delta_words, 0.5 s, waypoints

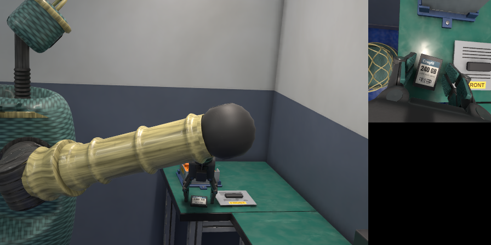R 89 606 1533, 2 94 33, 100 0 -5, 70. Base. Camera 1430, 1 23 97, 100 -6 0

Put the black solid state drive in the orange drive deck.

R left 1 up 7 away 1 tipaway 0 close 28 B500500500
